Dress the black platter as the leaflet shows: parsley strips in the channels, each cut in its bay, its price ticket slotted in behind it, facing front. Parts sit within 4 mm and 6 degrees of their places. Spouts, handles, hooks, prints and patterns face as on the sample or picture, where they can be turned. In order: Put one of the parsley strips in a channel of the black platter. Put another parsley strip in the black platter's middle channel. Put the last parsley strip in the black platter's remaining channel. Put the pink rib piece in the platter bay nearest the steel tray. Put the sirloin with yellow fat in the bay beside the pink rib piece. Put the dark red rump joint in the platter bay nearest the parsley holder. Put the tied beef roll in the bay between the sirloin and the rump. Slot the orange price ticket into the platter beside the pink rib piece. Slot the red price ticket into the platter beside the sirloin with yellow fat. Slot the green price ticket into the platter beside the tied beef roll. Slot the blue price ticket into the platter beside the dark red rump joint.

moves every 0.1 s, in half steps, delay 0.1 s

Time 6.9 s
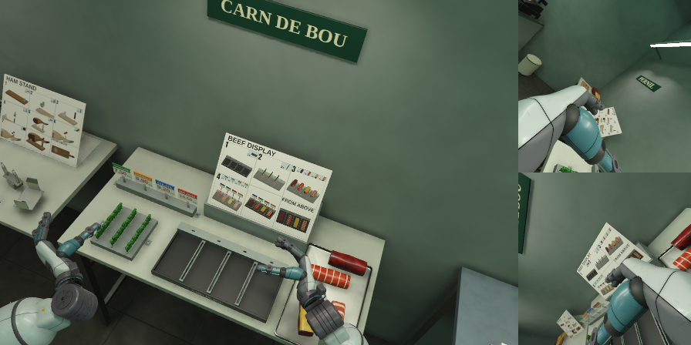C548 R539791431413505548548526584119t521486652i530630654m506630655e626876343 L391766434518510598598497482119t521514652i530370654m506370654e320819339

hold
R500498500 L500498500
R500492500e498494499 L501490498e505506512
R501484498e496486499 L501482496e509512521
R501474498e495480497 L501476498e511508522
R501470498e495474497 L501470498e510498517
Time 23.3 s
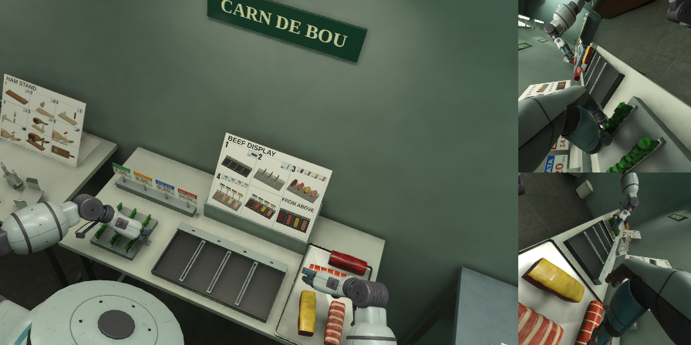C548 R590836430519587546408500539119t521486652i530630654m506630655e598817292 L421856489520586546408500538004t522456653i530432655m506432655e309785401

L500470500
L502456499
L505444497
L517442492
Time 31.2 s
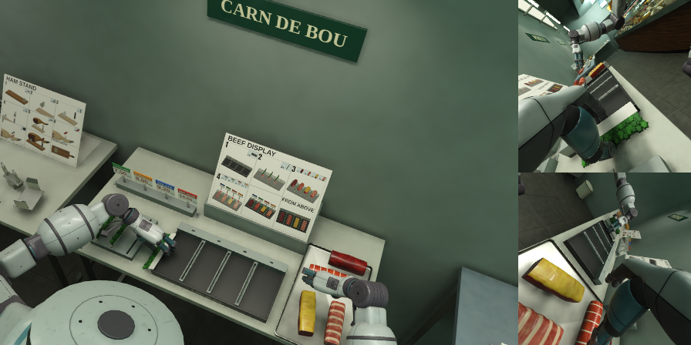C548 R590836430519587546408500539119t521486652i530630654m506630655e598817292 L443862475526597503410523536042t522473653i530411654m506409654e328809408

L504502499496500493500i500506499m500505499
L504500499498500493500t500495499i500505499m500504499
L504500499498500493500t500496500m500504500
L502500499498500493500t500498500
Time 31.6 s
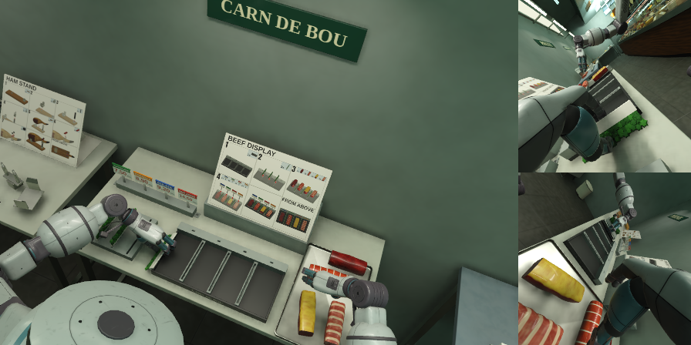C548 R590836430519587546408500539119t521486652i530630654m506630655e598817292 L444862474531595501411529535025t522463651i530419653m506416653e328811407

L502500499497500495500i500500501m500500501
Lt500502501m500501501
Lt499509502i500494502m500497501
L500500500t499511502m500496500
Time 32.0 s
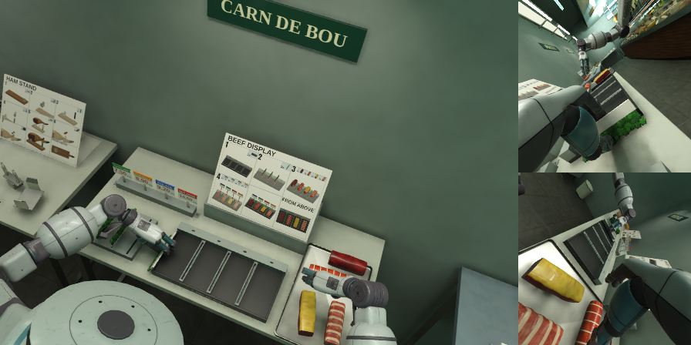C548 R590836430519587546408500539119t521486652i530630654m506630655e598817292 L444862474534594499412532535025t522463652i530419654m506417654e329812406

Lt499507501
Lt500502500
hold
Lt500496500i500504499m500502500
L502498501501500504500t500495500i500507499m500504500
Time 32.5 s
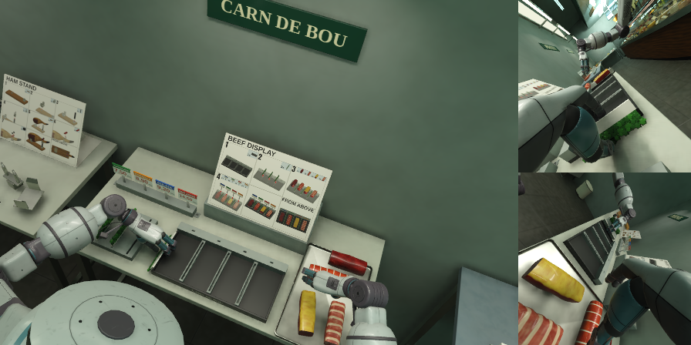C548 R590836430519587546408500539119t521486652i530630654m506630655e598817292 L444862474534594499412532535037t521471653i530414655m506413654e329812406

L502496499504500509500t500495500i500506500
L505490497508500517500t500496500i500504500m500504500
L505488495510502523500t500496500i500504500m500504500
L508486494511502528500i500505500m500504500
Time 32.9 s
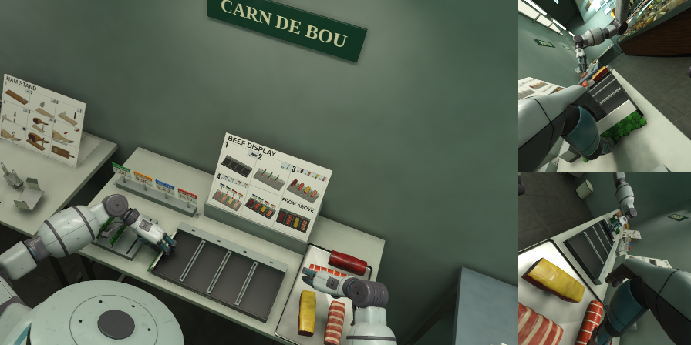C548 R590836430519587546408500539119t521486652i530630654m506630655e598817292 L445861474526597503410523536025t521465653i530421655m506418654e328808409

L509486496513502530500t500496500i500505500m500504500
L509486496511500528500t500496500i500505500m500504500
L507488496510500525500t500496500i500505500m500504500
L503492497507500519500t500496500i500505500m500504500
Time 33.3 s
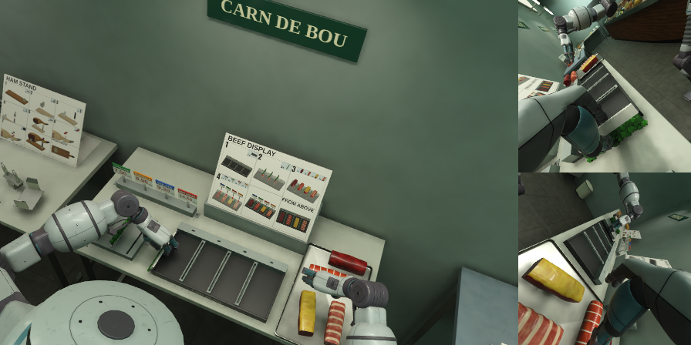C548 R590836430519587546408500539119t521486652i530630654m506630655e598817292 L445858473506599511407501538015t522460653i530427655m506423654e331805415

L502494499505500512500t500496500i500505500m500504500
Lt500496500i500505500m500504500
Lt500496500i500505500m500504500
Lt499500500i500501500m500504500
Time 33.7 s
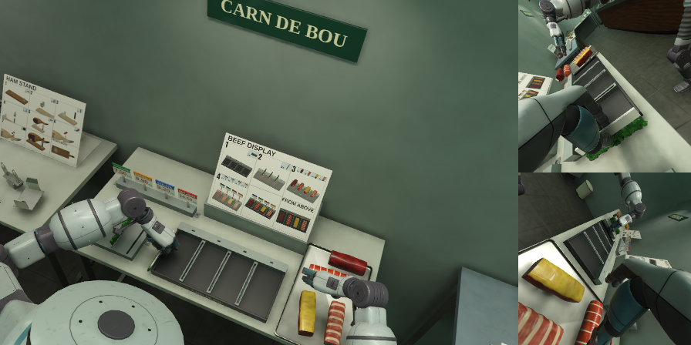C548 R590836430519587546408500539119t521486652i530630654m506630655e598817292 L446857473498599515408493538005t522456653i530433655m506428654e332804416

Lt500501500m500505500
Lm500505500
Lt500498499i500503499m500499500
L500498500t500492498i500505498m500499499
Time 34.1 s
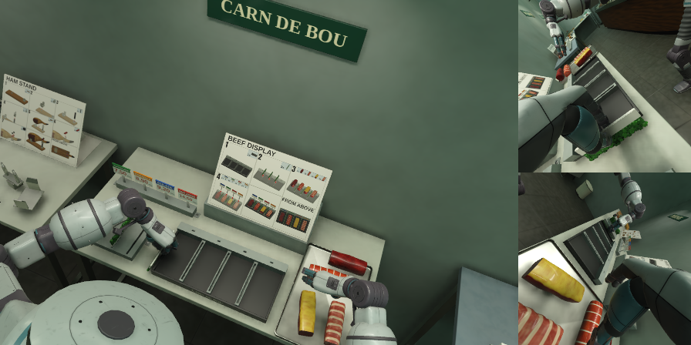C548 R590836430519587546408500539119t521486652i530630654m506630655e598817292 L446857473498599514408493538004t521457654i530433655m506433655e332804416

L500496500t501488497i500508498m500501499
L500490500t501487496i499508497m500503498
L500486500
L500480500i499509497m501504499
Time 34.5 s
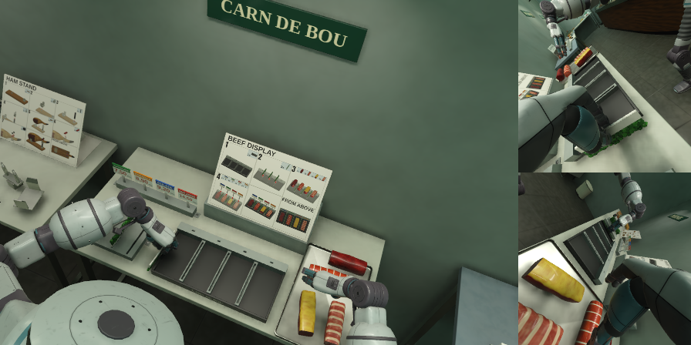C548 R590836430519587546408500539119t521486652i530630654m506630655e598817292 L446856473498599514408493538001t521455653i530435655m506432654e332803416

L500474500
L500466500
L500460500
L500454500
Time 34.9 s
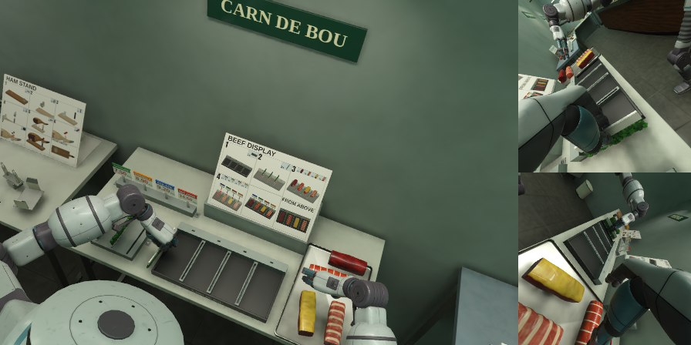C548 R590836430519587546408500539119t521486652i530630654m506630655e598817292 L446850473498599515408493538001t521455653i529435655m506432654e331801418

L500454500
L500460500
L500468500
L500478500
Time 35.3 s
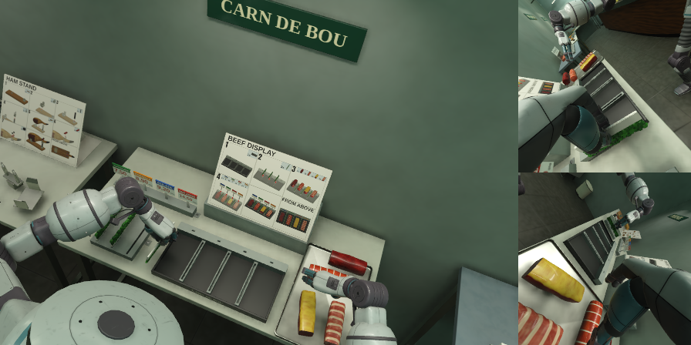C548 R590836430519587546408500539119t521486652i530630654m506630655e598817292 L445841473498599515408493538001t521455653i529436655m506432654e331798419

L500486500
hold
hold
hold
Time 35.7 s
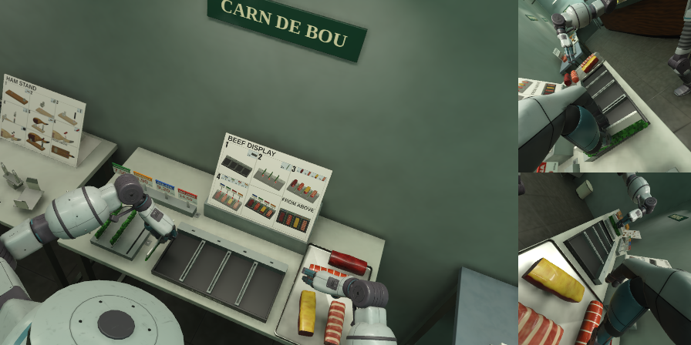C548 R590836430519587546408500539119t521486652i530630654m506630655e598817292 L445839473498599514408493538001t521455653i529436655m506432654e331798419

Rt500502501i500498501m500498500 L502498501494498500500
Rt500505501i500494501m500494500 L504496501489496501500
Rt500508501i500492501m500491500 L508492502481490503500
R498500499t500510501i500491500m500490500 L510490503474486505500
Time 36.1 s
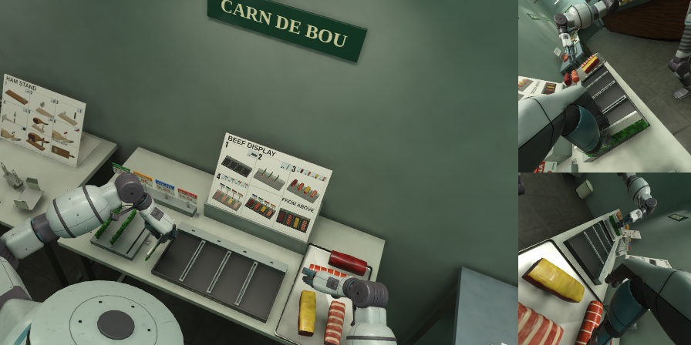C548 R590836430519587546408500539115t522490653i530625655m506626654e598817292 L446838473498600509407494536001t521455653i529436655m506432654e333799421

R487498501502498501500t500511500i500491500m500489500 L511486505467484506500
R472494503505496503500t500511500i500490500m500489500 L511486505465482507500
R445490504509494506500t500510500i500490500m500489500 L511488505465482507500t503488497i500508497
R422484506512492507500t500510500i500489500m500489500 L511488505467482506500
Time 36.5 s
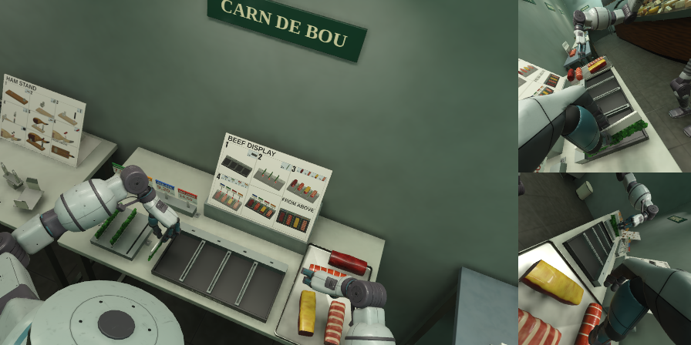C548 R586835431517586548407497537088t522504653i530612655m506612654e597819292 L448835473493599485403497525001t521455653i529436655m506432654e341801426

R405482506514490508500t500511500i500489500m500489500 L511488505467482506500
R399480506516490509500t500510500i500489500m500489500 L510488503465482507500e526500517
R399480506516488510500t500510500i500489500m500490500 L510490503465482507500
R400480508516488510500t500509500i500490500m500490500 L511488505467482506500
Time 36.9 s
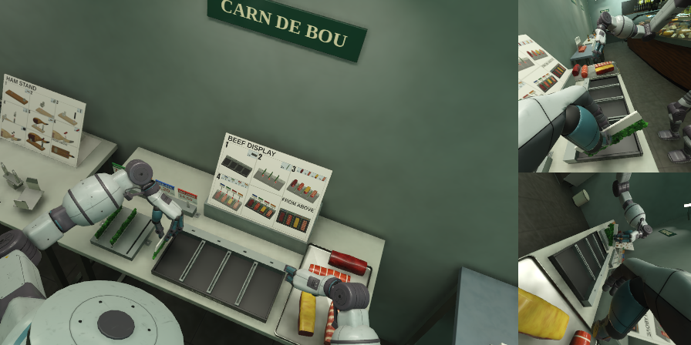C548 R566831432509581558405489530061t522517653i530598655m506598655e592825292 L450832472492591460401497513001t521455653i530436655m506433654e346801429

R400482508516488510500t500509500i500490500m500489500 L512490503467484506500
R398480508518488511500t500509500i500489500m500489500 L509490505467484506500
R398480508518488511500t500510500i500494500m500495500 L508492502465482507500
R398484508516490510500t500510500i500494500m500495500e456544517 L508492502465482507500
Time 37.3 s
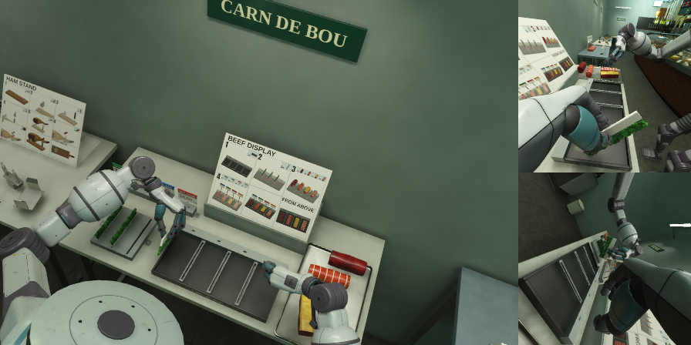C548 R544827435498574568404479521037t522528653i530584655m506585655e585832295 L453830472494578438400494502001t521455653i530436655m506433654e351803431

R398482508516490510500t500501499i500496499m500498499e453544521 L508490502465482505500
R398482508518488509500t501509498i500490498m500494499e453542521 L510492503465482505500
R400480508518488509500t500502500i500499500m500498500e454538523 L510492501467482506500
R400482508516488510500t500505499i500498500m500499500e452536524 L508492500467482508500
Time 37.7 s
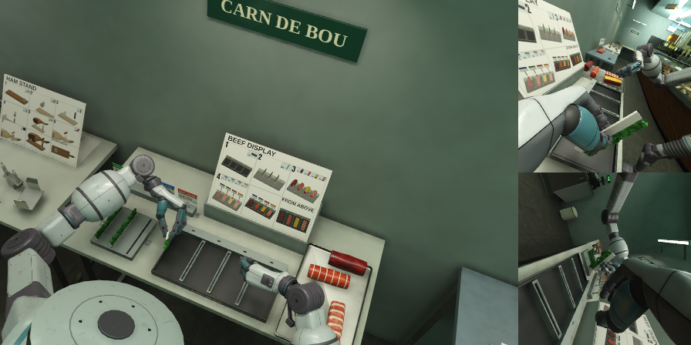C548 R522822437488564576405471510022t522536652i530576654m506580654e575841300 L455827472500560420401489491001t521455653i530436655m506433654e354806432

R398482508516488510500t501512497i500494498m500496499e450534526 L508492500465482507500
R398480508516488510500t499499500i500502500m500501500e446534525 L506492500465482505500
R398484508516488510500t499495502m500501501e443536526 L507494498465482505500
R398482508518490511500 L506492500465482505500
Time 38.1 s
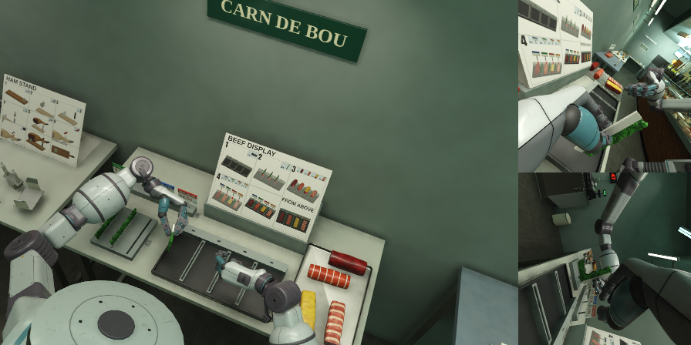C548 R501818440478554581407464499016t522541652i530576653m506579654e564848306 L457824471509539408404480482001t521455653i530436655m506433654e354807430

R398482508516490509500 L509492498465482505500
R402480509516488509500 L509490498467482506500
R413482508514490508500 L507492498467482508500
R426488505512492507500e449522519 L507494498465482507500
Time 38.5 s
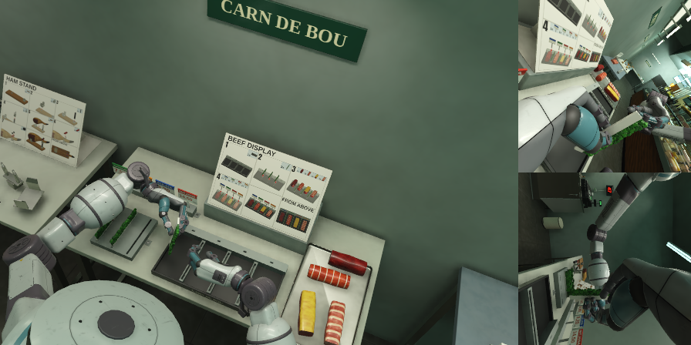C548 R480813442468543585410459487024t521536654i530579654m506580655e553854312 L459821470520516403407471476001t521455653i530436655m506433654e353810428

R448492502509494506500 L507494496465482505500e480506482
R468494502505496503500 L507490496465482505500
R487496501 L507490496465482505500
L508494494465482505500
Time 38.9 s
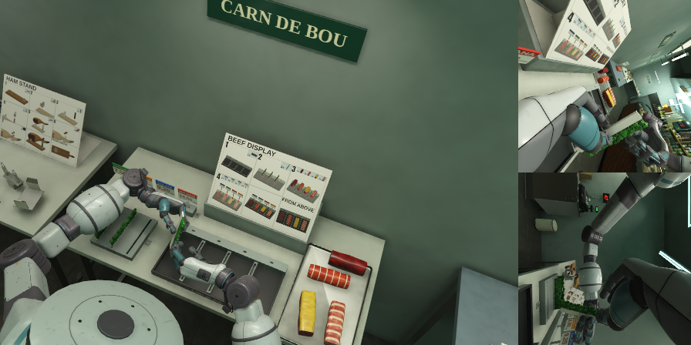C548 R469811443464537586412457482024t521536654i530580654m506580655e548856314 L461818470532493405412460473001t521455653i530436655m506433654e349811424

L508494494465482507500
L506492493465482507500
L505492495469484506500
L505492495474486503500
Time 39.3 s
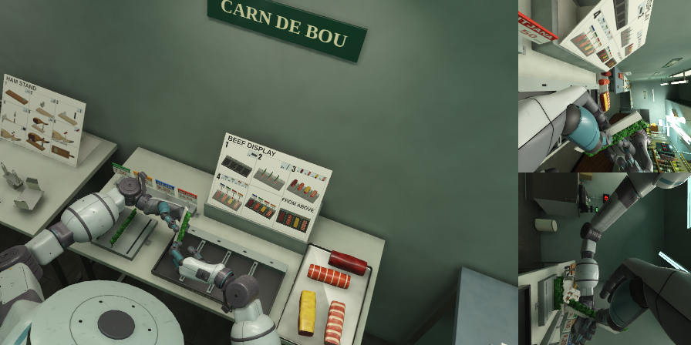C548 R469811443464537586412457482024t521536654i530580654m506580655e548856314 L463816469544472415418449474001t521455653i530436655m506433654e343813419

L505494497481490503500
L503498497489494503500
R499500502 L501498498496496501500
L500500500498498499500
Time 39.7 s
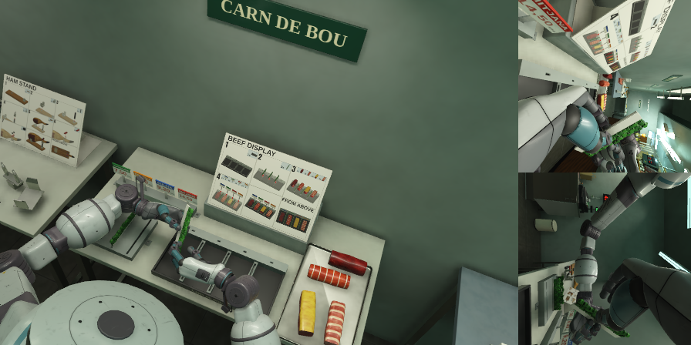C548 R469811443464537586412457482024t521536654i530580654m506580655e548856314 L464815469550464421421444475001t521455653i530436655m506433654e340813417

hold
hold
R499502504501498502500
R498504508
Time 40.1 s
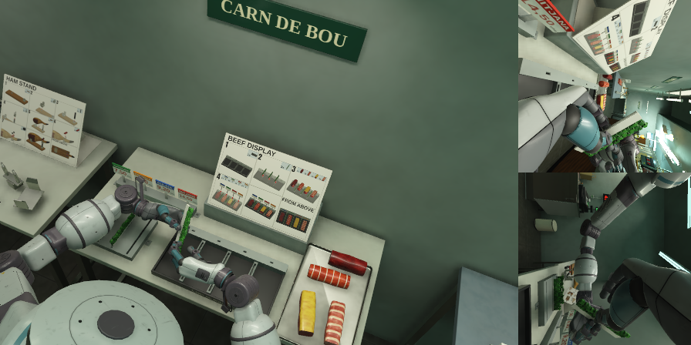C548 R469811443464537586412457482024t521536654i530580654m506580655e547856314 L464815469551463422421444475001t521455653i530436655m506433654e340813417

R496508515501496502500
R492510523501496504500
R488512528501496504500
R486512529501496502500
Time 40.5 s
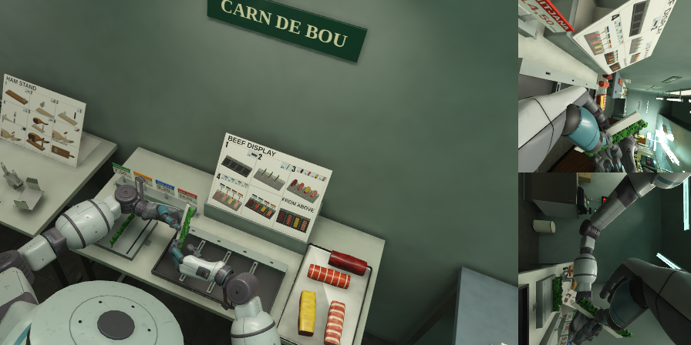C548 R468813447461535585414454479024t521536654i530580654m506580655e546856317 L464815469551463422421444475001t521455653i530436655m506433654e340813417

R488510528
R490510522
R491506516
R495504509
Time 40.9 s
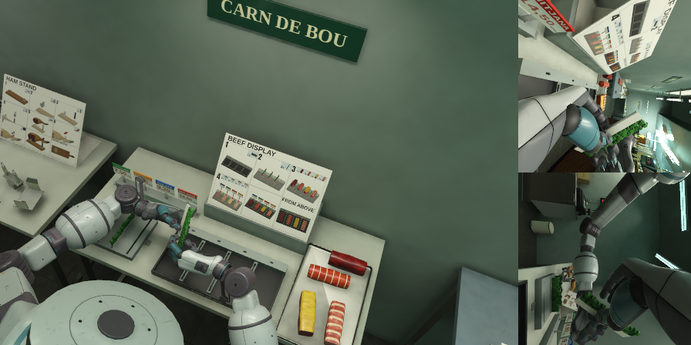C548 R465815452459534585414454477024t521536654i530580654m506580655e544856321 L464815469551463422421444475001t521455653i530436655m506433654e340813417

R499502504
hold
hold
Rt500504500m500498500
Rt500507500i500497501m500495500
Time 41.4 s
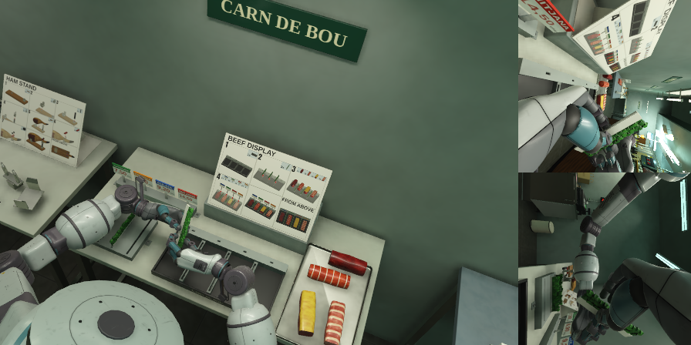C548 R465816453459534585414454477023t521536654i530580654m506580655e543856322 L464815469551463422421444475001t521455653i530436655m506433654e340813417

Rt500507500m500494500
Rt500506500i500495500m500494500
Rt500500499i500493500m500494500
Ri500493500m500494500
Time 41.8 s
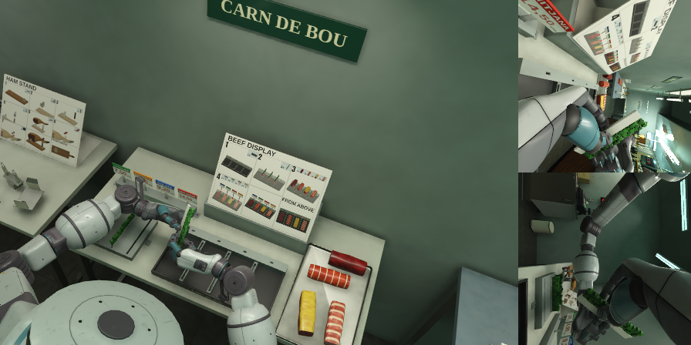C548 R465816453459534585414454477011t521542654i530574655m506572655e543856322 L464815469551463422421444475001t522455653i530435655m506433654e340813417

Ri500494500m500494500
Ri500493499m500494499
Rt500502500i500497499m500499499
Rt501507498i500496498m500500498
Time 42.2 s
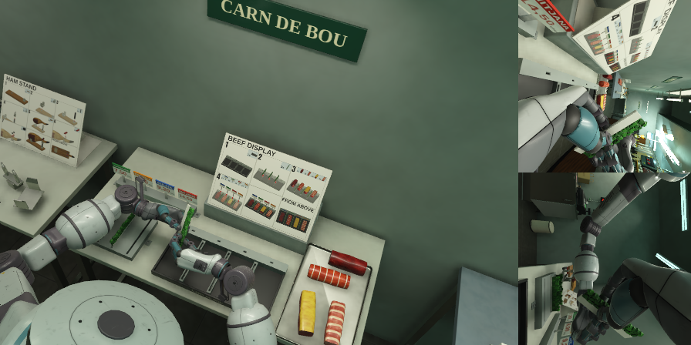C548 R465816453459534585414454477006t521540653i530567655m506566655e543856322 L464815469551463422421444475001t522455653i530435655m506433654e340813417

Rt501512497i500495498m500499499
Rt501512497i500494498m500497499
hold
Ri500493497m500496498
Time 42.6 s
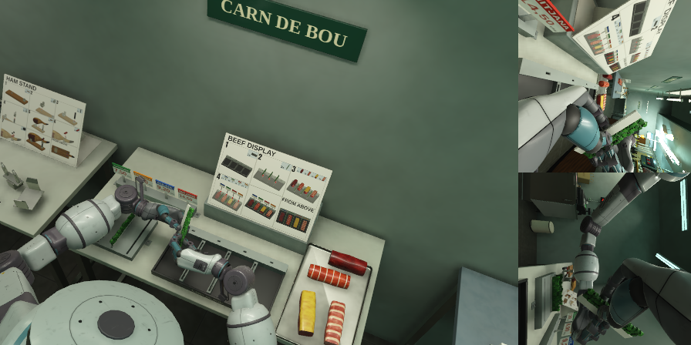C548 R465816453459534585414454477004t521543653i530567654m506567654e543856322 L464815469551463422421444475001t522455653i530435655m506433654e340813417

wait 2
Lt502494498i500504498m500501499
Lt500499500i500501500m500501500
Lt500501500i500499500m500499500
hold
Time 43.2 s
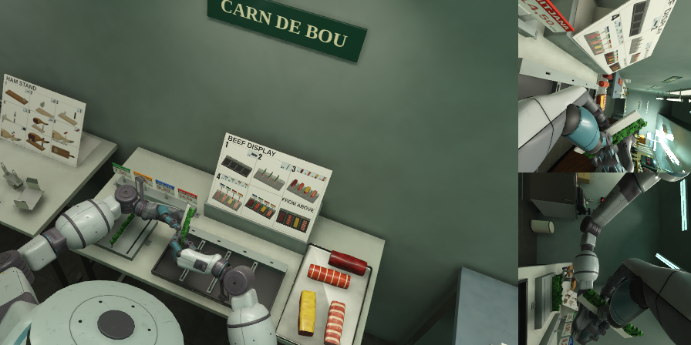C548 R465816453459534585414454477004t521543653i530567654m506567654e543856322 L464815469551463422421444475003t521457654i530434655m506433655e340813417

Lt500501500i500499500m500498500
Li500499500
Lt500505500i500495500m500495500
Lt500508499i500489499m500492500
Li500488500m500491500
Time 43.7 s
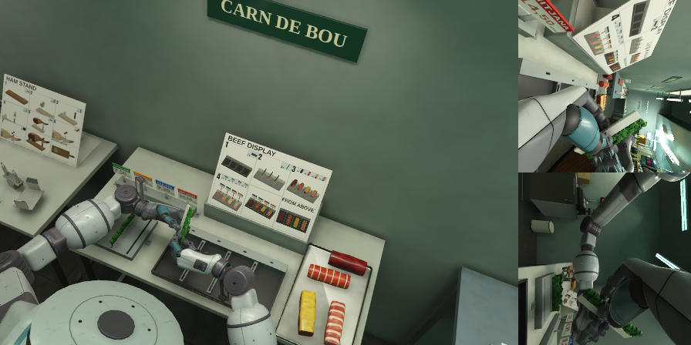C548 R465816453459534585414454477004t521543653i530567654m506567654e543856322 L464815469551463422421444475010t521460654i530431655m506428654e340813417

Lt500503500
hold
Lt500499500i500499500
L498500501
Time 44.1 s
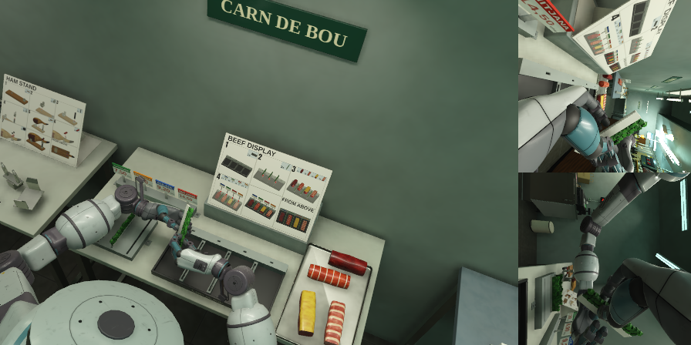C548 R465816453459534585414454477004t521543653i530567654m506567654e543856322 L464815469551463422421444475024t521465653i530421655m506421654e340813417

L494502507t500499500m499500500
L490508516
L485512525e508496510
L477514531
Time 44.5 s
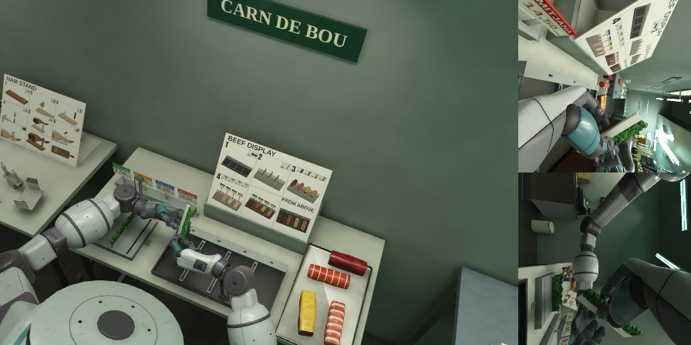C548 R465816453459534585414454477004t521543653i530567654m506567654e543856322 L462816472551463422421444475023t521464653i530421655m505421654e341813418

L470514535
Rt501511497i499493498m501497499 L459514537
L447510535
L436506537
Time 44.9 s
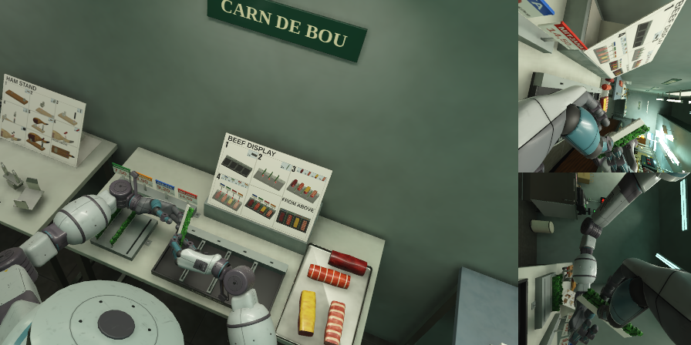C548 R465816453459534585414454477004t521543653i530567654m506567654e543856322 L454819479551463422421444475023t521464653i530421655m505421654e342812419

L427502534e488482505
L428500530e486480505
L435500526e488482505
L451500520
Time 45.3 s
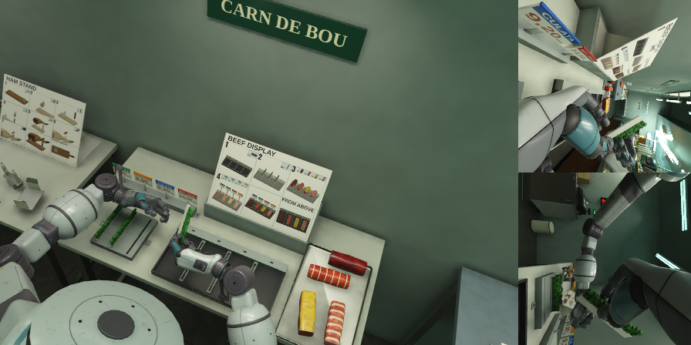C548 R465816453459534585414454477004t521543653i530567655m506567654e543856322 L439819486551463422421444475023t521464653i530421655m505421654e340808420

L467500514
L484500506
hold
L500500500
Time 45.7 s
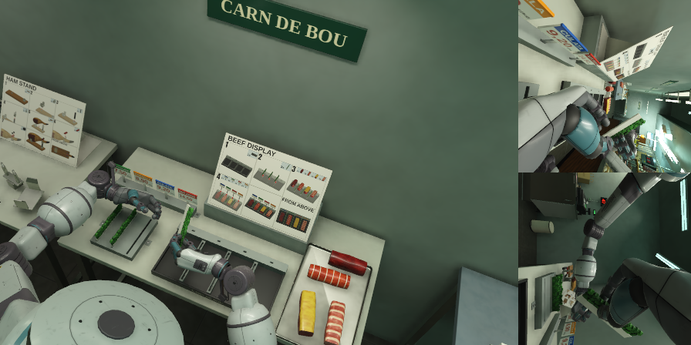C548 R465816453459534585414454477004t521543653i530567655m506567654e543856322 L435819488551463422421444475023t521464653i530421655m505421654e339807420

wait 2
R509502498496502499500 L498500501504502499500
R520506495490504497500 L496502501511504499500
R536512489481506495500 L495502505519508497500
R552518485473508491500 L492504506528512497500
